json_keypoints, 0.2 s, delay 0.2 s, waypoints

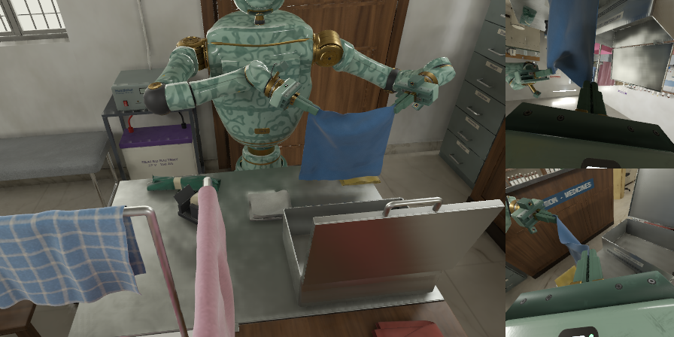R 421 144 305, 46 82 -34, 87 -49 0, 2. L 425 380 302, 57 -78 -27, 82 57 9, 2. Base. Camera 1332 -43 769, -81 0 -59, 2 100 -3
{"right": {"points": [365.4, 45.8, 345.3, 411.3, 149.5, 304.6, 430.4, 138.7, 304.5]}, "left": {"points": [357.0, 473.7, 334.3, 433.9, 386.4, 303.0, 416.0, 374.0, 301.1]}, "base": [0.0, 0.0, 0.000]}

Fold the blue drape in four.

{"right": {"points": [370.1, 36.8, 347.5, 411.8, 141.5, 304.7, 432.2, 130.9, 304.9]}, "left": {"points": [358.2, 481.4, 335.5, 434.0, 393.2, 303.9, 415.0, 380.5, 301.9]}, "base": [0.0, 0.2, 0.000]}
